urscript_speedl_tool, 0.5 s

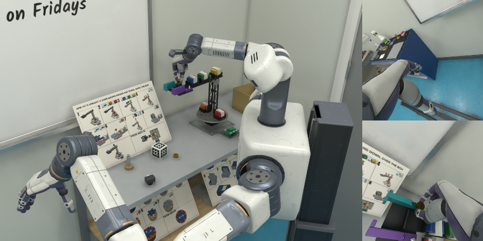R -2 742 1735, 0 100 0, -52 0 86, 9, tips 17 30 125, 16 64 126, 7 45 69, -10 42 62, -22 41 55. L -332 707 814, 0 100 0, 98 0 -19, 96, tips 15 12 123, 21 -106 124, 4 -106 125, -13 -107 122, -28 -104 102. Base. Camera 1039, 1 48 87, 100 -1 0

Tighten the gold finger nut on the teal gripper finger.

speedl(in_tool([0.000, 0.000, 0.000, 0.00, 0.00, 0.00]), a=5) # right
rq_move(218) # right
set_thumb([-0.028, -0.018, 0.004]) # right
set_index([0.020, 0.018, 0.004]) # right
set_middle([0.000, 0.000, 0.000]) # right
set_ring([0.000, 0.000, 0.000]) # right
set_little([0.000, 0.000, 0.000]) # right
speedl(in_tool([0.000, 0.000, 0.000, 0.00, 0.00, 0.00]), a=5) # left
rq_move(0) # left
set_thumb([0.000, 0.000, 0.000]) # left
set_index([0.000, 0.000, 0.000]) # left
set_middle([0.000, 0.000, 0.000]) # left
set_ring([0.000, 0.000, 0.000]) # left
set_little([0.000, 0.000, 0.000]) # left
set_base([0.000, 0.000, 0.000])
